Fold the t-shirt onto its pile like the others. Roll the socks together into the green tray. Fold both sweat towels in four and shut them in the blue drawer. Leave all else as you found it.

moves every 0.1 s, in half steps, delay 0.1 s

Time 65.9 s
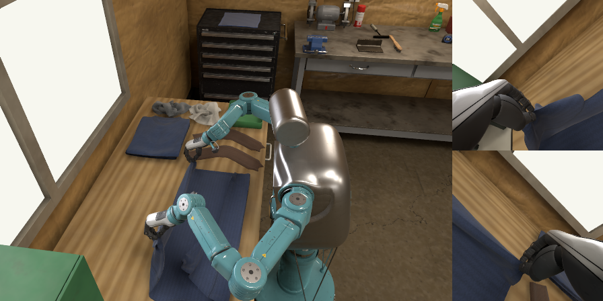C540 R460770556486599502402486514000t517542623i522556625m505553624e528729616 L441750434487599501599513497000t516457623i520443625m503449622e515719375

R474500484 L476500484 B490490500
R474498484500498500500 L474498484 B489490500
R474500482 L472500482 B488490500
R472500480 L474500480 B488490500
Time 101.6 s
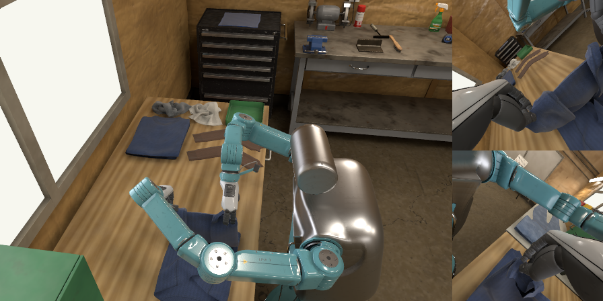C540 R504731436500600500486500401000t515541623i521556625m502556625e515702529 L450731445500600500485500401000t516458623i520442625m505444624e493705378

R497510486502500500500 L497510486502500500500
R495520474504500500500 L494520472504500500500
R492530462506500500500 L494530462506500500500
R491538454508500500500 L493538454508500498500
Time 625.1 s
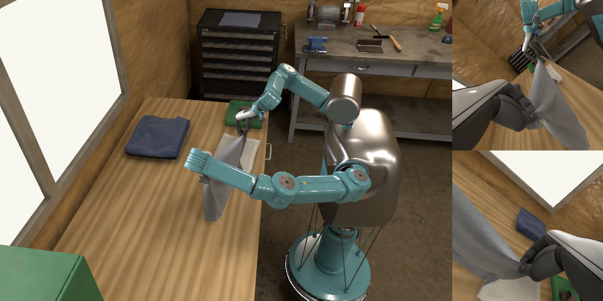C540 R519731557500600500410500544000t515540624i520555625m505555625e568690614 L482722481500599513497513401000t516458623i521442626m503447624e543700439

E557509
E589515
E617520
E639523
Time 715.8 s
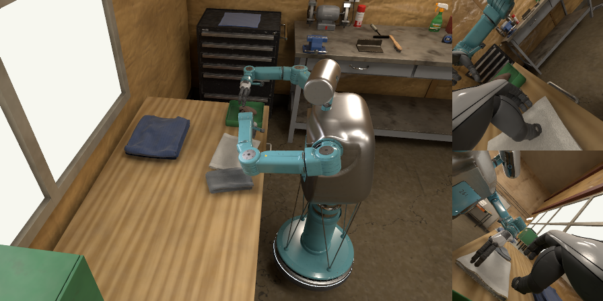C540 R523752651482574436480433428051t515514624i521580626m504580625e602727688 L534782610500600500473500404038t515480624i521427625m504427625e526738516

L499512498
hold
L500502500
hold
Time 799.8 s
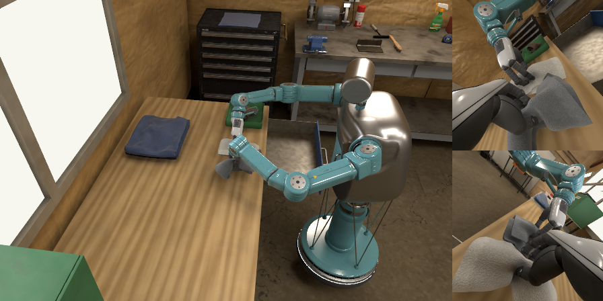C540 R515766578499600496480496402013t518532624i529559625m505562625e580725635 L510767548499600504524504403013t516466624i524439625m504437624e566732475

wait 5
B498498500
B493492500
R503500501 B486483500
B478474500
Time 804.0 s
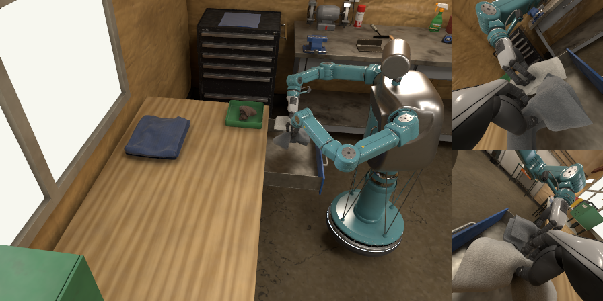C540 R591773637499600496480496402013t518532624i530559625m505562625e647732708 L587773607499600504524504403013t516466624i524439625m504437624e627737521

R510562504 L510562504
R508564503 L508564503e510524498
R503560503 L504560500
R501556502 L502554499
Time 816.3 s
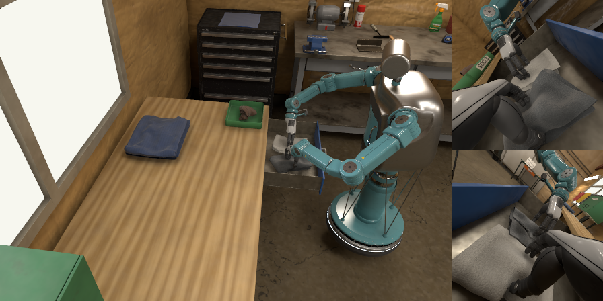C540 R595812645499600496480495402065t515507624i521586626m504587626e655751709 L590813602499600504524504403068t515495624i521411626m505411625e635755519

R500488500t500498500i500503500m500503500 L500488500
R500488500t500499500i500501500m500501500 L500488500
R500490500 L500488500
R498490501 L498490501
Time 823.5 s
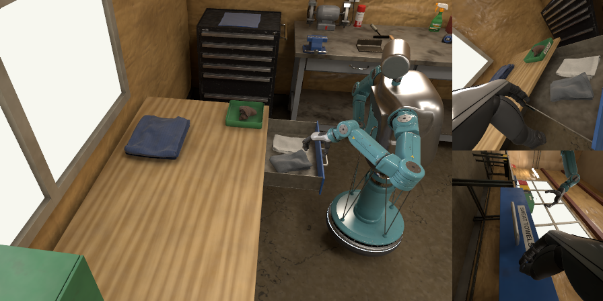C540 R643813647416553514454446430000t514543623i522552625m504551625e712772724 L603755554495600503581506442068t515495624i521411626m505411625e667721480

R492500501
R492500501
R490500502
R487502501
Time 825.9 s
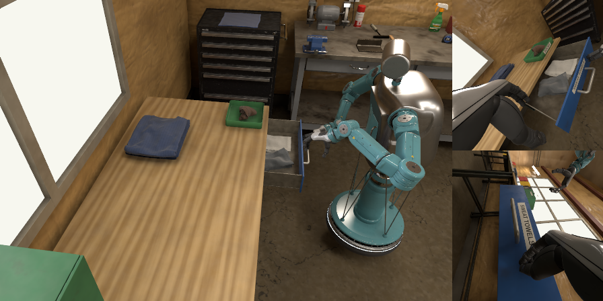C540 R614813651416553514454446430000t514542624i522552625m504549623e697772722 L604755554496600503581505442068t515495624i521411626m505411625e667721480

R448500510
R448500510
R448500510e468496491
R448500510
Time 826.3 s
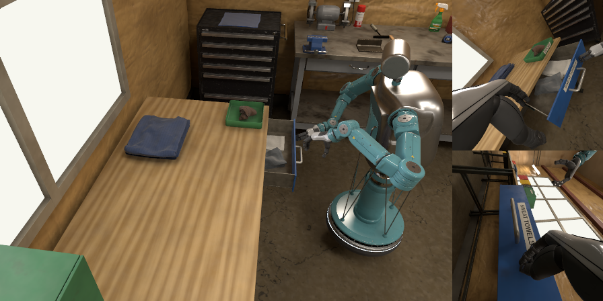C540 R604813652416553514454446430000t514542624i522552625m504549623e693772720 L604755554496600503581505442068t515495624i521411626m505411625e667721480

R448500510
R450500510
R450500510
R452500509
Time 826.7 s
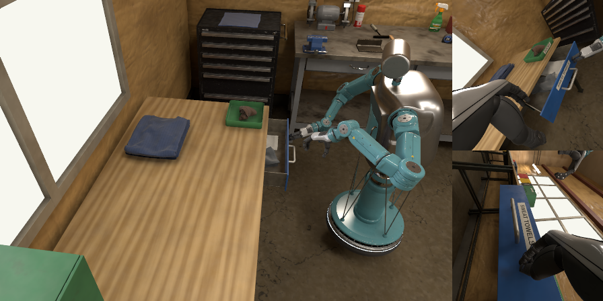C540 R595813654416553514454446430000t514542624i522552625m504549623e687772718 L604755554496600503581505442068t515495624i521411626m505412625e667721480

R452500509
R454500508
R456500509e474496489
R460500508e475494491
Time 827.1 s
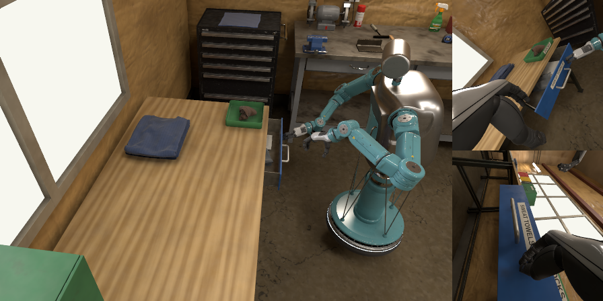C540 R586813655416553514454446430000t514542624i522552625m504549623e683772716 L604755554496600503581505442068t515495624i521411626m505411625e667721480

R462500507
R464500508
R466500507
R470500506
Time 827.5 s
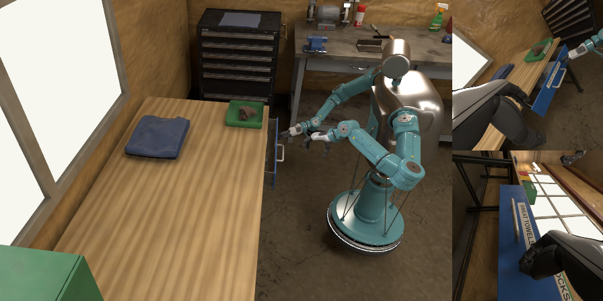C540 R579813656416553514454446430000t514542624i522552625m504549623e679771714 L604755554496600503581505442068t515495624i521411626m505411625e667721480

R473500507
R474500506
R474500506
R476500505
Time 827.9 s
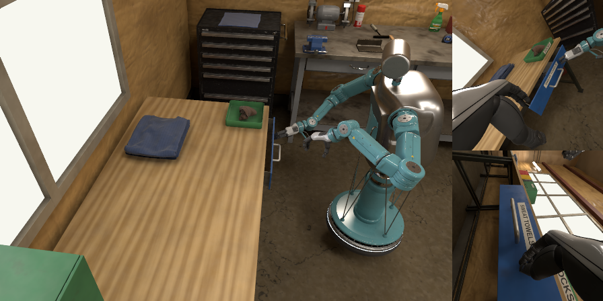C540 R575813656416553514454446430000t514542624i522552625m504549623e676771712 L604755554496600503581505442068t515495624i521411626m505412625e667721480

R478500505
R481500506
R481502506
R483500505
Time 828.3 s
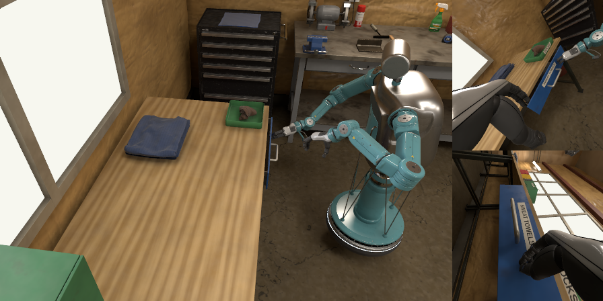C540 R571813657416553514454446430000t514542624i522552625m504549623e674771710 L604755554496600503581505442068t515495624i521411626m505411625e667721480

R484500504
R486500503
hold
hold
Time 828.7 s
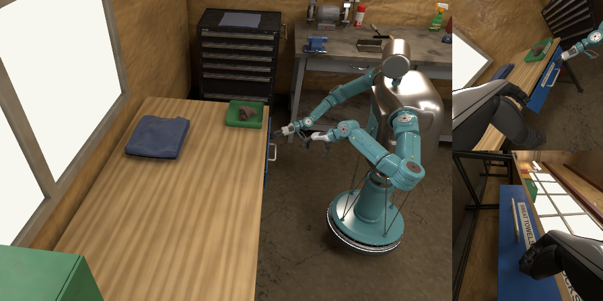C540 R569813657416553514454446430000t514542624i522552625m504549623e673771709 L604755554496600503581505442068t515495624i521411626m505411625e667721480

hold
R494500502
R493500503
R489500505
R489500505
R489500505
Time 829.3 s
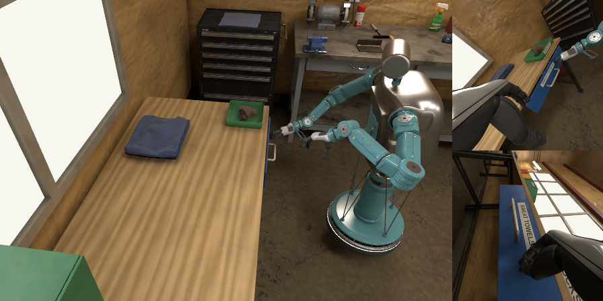C540 R568813657416553514454446430000t514542624i522552625m504549623e672771708 L604755554496600503581505442068t515495624i521411626m505411625e667721480

R489500505
R487500505
R487500505
R489500505
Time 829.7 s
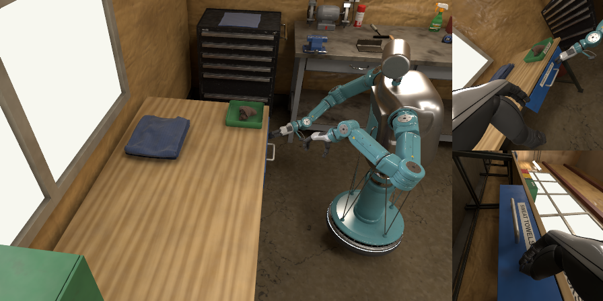C540 R567813657416553514454446430000t514542624i522552625m504549623e672771708 L604755554496600503581505442068t515495624i521411626m505411625e667721480

R489500505
R489500505
R489500505
R489500505
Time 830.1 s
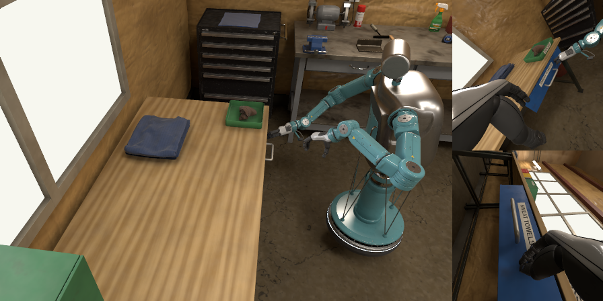C540 R565813658416553514454446430000t514542624i522552625m504550623e671771707 L604755554496600503581505442068t515495624i521411626m505411625e667721480

R491500504
R492500501
R492500501
R492500501
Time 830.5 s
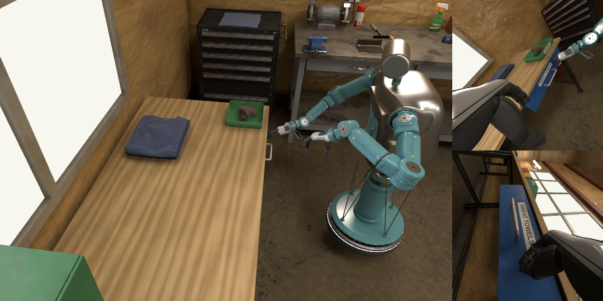C540 R563813658416553514454446430000t514542624i522552625m504550624e670770706 L603755554496600503581505442068t515495624i521411626m505411625e667721480

R494500500
R492500501
R490502502
R491502504
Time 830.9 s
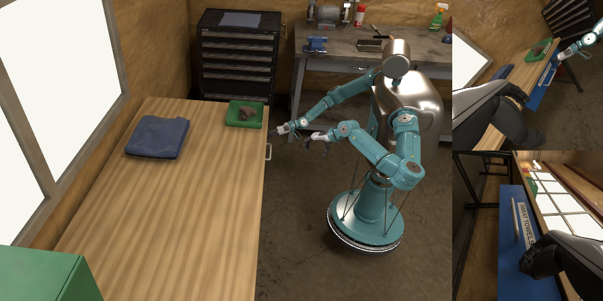C540 R562813658416553514454446430000t514542624i522552625m504549623e669770705 L604755554496600503581505442068t515495624i521411626m505411625e667721480

R489502505
R487502505
R501502502
Ri500497499
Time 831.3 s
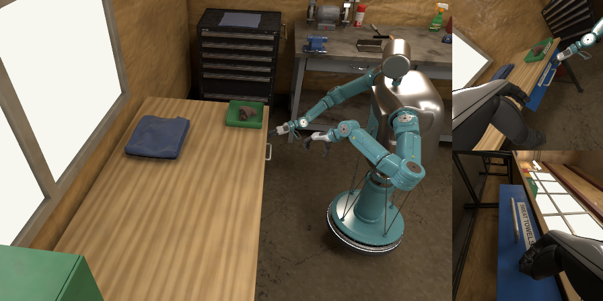C540 R562813658416552514454446429000t515542624i522552625m504547621e668770705 L604755554496600503581505442068t515495624i521411626m505412625e667721480

hold
hold
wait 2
R501500502t500503499i499498500m500503502
R505500502t500499500i500501500m500505502
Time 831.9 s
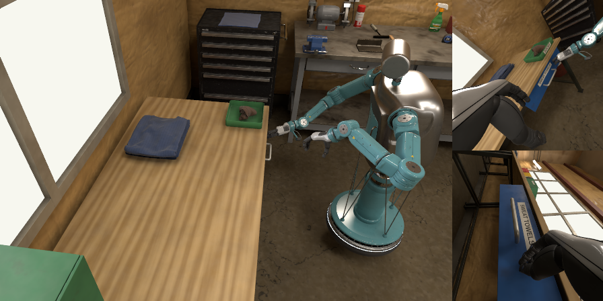C540 R562813658416553514454446430000t515542624i522551625m504549623e669770705 L604755554496600503581505442068t515495624i521411626m505412625e667721480

R513498499t500495500i500505500m500507502
R522498495i500505500
R528496495t500494500i499507500m500505501
R532494493i499504500
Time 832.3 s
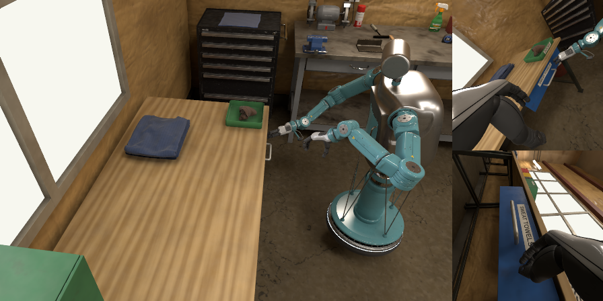C540 R566812658416553514454446430003t514538624i522556626m504555625e671771707 L603755554496600503581505442068t515495624i521411626m505411625e667721480

R533494495t500496500i500504500m500504500
R533494495t501497501i500503500m500504500
R533494495t501497501i500503500m500504500
R534492495t501497501i500503500m500503500
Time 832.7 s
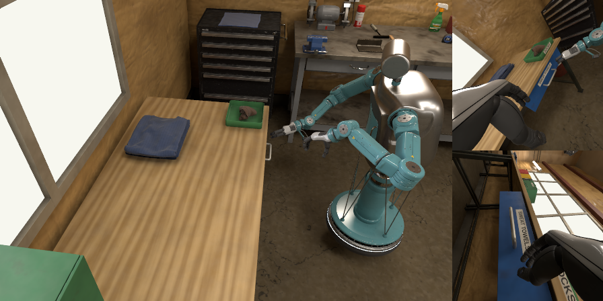C540 R572811657416553514454446430012t515533624i521560625m504560625e675771710 L603755554496600503581505442068t515495624i521411626m505411625e667721480

R533492495499500498500t500497500i500503500m500503500
R533490497t500498500
R532490500t500496500i500503500m500504500
R532490500499500498500t500498500i500502500m500502500e513488521
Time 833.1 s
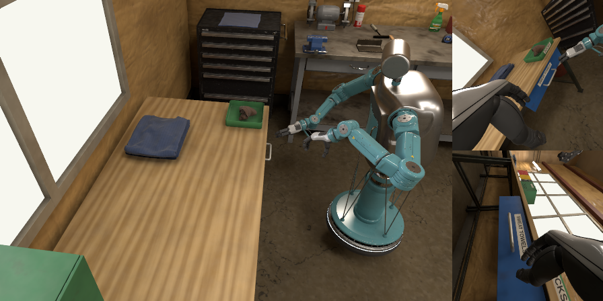C540 R580809656417554514453446430019t515530625i521564625m504564625e679771714 L603755554496600503581505442068t515495624i521411626m505412625e667721480

R533490502501500497500t500495500i500504500m500504500
R533488502501498497500t500498500i500502500m500502500
R534488503500498496500t500495500i500505500m500505500
R533486506t500499500i500502500m500502500
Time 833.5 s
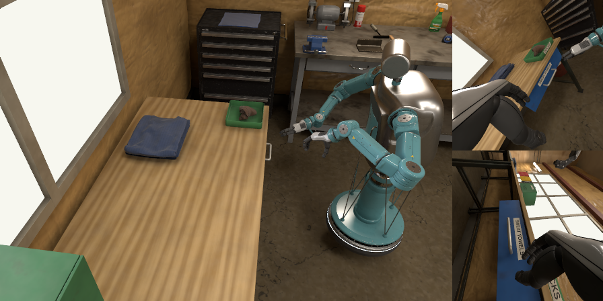C540 R587807656418555514453447429026t515526625i521567625m504567625e682768719 L603755554496600503581505442068t515495624i521411626m505411625e667721480

R535486505500500496500t500494500i500506500m500506500
R535486505502498495500t500498500i500502500m500501500
R533486508502498495500t500493500i500506500m500506500
R533486508500498496500t500498500i500501500m500501500
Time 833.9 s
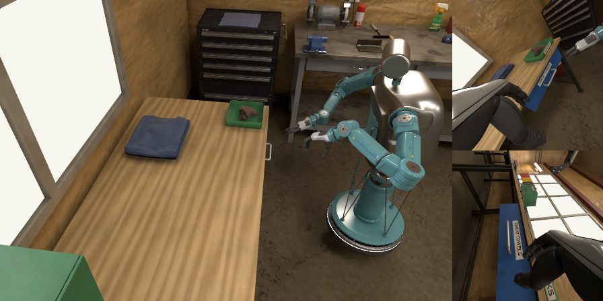C540 R594804658420558514451450429035t515522625i521572625m504572625e686765723 L603755554496600503581505442068t515495624i521411626m505411625e667721480

R536486509500498494500t500493500i500506500m500506500
R535484512501498493500t500499500i500501500m500501500
R535482512501498493500t501494500i500506500m500507500
R535482512501498493500t501499500i500501500m500501500e512470525
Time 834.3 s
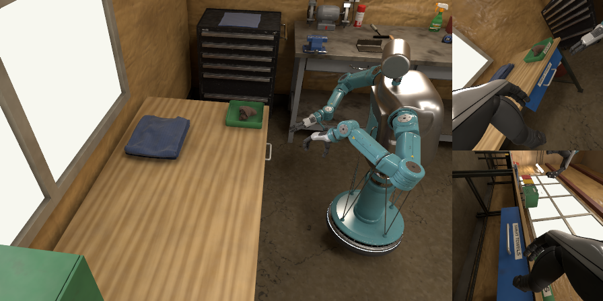C540 R602801660422561513450452428044t515517625i521576626m504576625e689761729 L603755554496600503581505442068t515495624i521411626m505411625e667721480

R535482512501498493500t500493500i500507500m500506500e512468525
R534482514501498493500t500498500i500502500m500501500
R531484513501498493500t500493500i500507500m500507500
R526484511500498496500t500498500i500501500m500502500
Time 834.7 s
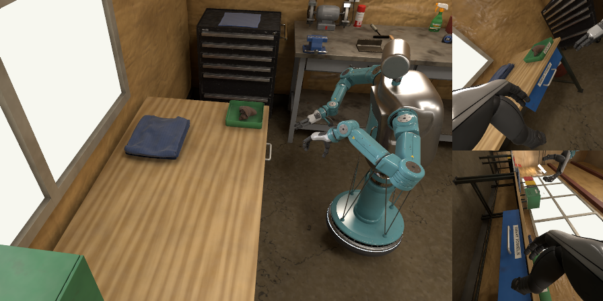C540 R609797662425565512449455426054t515512625i522581626m504581625e693755734 L603755554496600503581505442068t515495624i521411626m505412625e667721480

R518488508500500496500t500493500i500506500m500507500
R510494504t500494500i500506500m500506500
R505498502m500505500
hold
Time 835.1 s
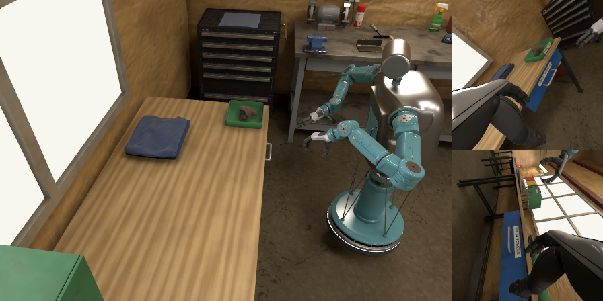C540 R613795664427567513448457426068t515506625i522588626m504588626e695751736 L603755554496600503581505442068t515495624i521411626m505411625e667721480

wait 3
R500500500500498500500
hold
R498498501500500500500
hold
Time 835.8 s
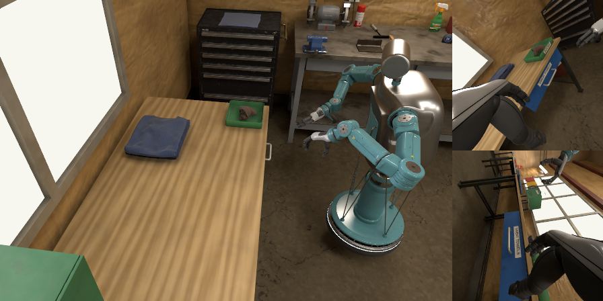C540 R613795664427567512448457426070t515504625i522590626m504589625e696751737 L603755554496600503581505442068t515495624i521411626m505412625e667721480

R500500500
hold
hold
hold
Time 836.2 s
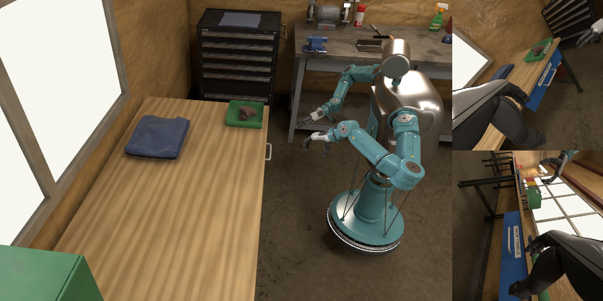C540 R613795664427567512448457426070t515504625i522590626m504589625e696751737 L603755554496600503581505442068t515495624i521411626m505411625e667721480

hold
hold
hold
hold
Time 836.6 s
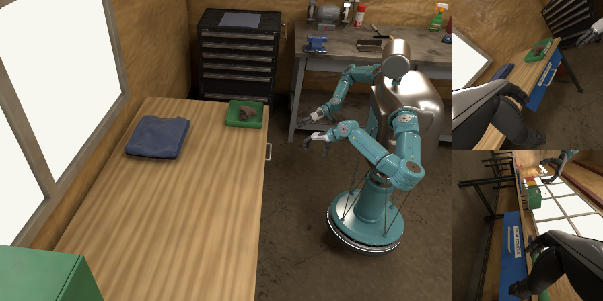C540 R613795664427567512448457426070t515504625i522590626m504589625e696751737 L603755554496600503581505442068t515495624i521411626m505411625e667721480

done
